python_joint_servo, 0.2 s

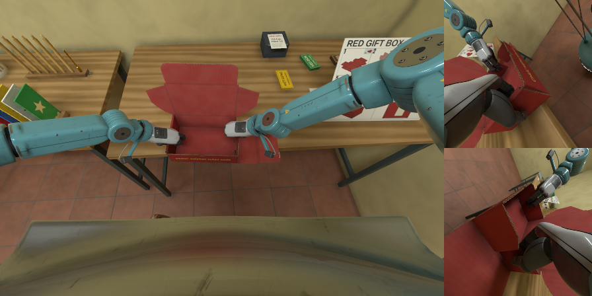R joints 88 18 -139 89 -17 -17 78, 482 -55 41, 44 -5 -90, 11 99 0, 0, tips 11 41 123, 17 52 125, 3 52 124. L joints 61 50 -96 97 70 -24 -41, 444 180 41, 31 8 -95, -11 99 4, 11, tips 13 -34 123, 20 -58 122, 4 -61 123. Torso joints 376. Base. Head -1 62. Camera 109 -1 633, 47 0 -88, -1 -100 0
right.servo_j([1.535, 0.309, -2.428, 1.553, -0.290, -0.301, 1.355])
right.gripper.move(0.000)
right.move_thumb(0.011, 0.041, 0.123)
right.move_index(0.017, 0.052, 0.125)
right.move_middle(0.003, 0.052, 0.124)
left.servo_j([1.073, 0.868, -1.681, 1.686, 1.222, -0.426, -0.714])
left.gripper.move(0.011)
left.move_thumb(0.013, -0.034, 0.123)
left.move_index(0.020, -0.058, 0.122)
left.move_middle(0.004, -0.061, 0.123)
torso.move(0.376)
base.move(0.000, 0.000, 0.000)
head.move(-0.011, 1.087)

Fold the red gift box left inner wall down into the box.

right.servo_j([1.520, 0.307, -2.425, 1.532, -0.296, -0.291, 1.355])
right.move_thumb(0.021, 0.070, 0.109)
right.move_index(0.020, 0.034, 0.117)
right.move_middle(0.005, 0.039, 0.117)
left.servo_j([1.071, 0.898, -1.748, 1.654, 1.470, -0.220, -1.023])
left.move_middle(0.004, -0.062, 0.123)
head.move(-0.008, 1.086)
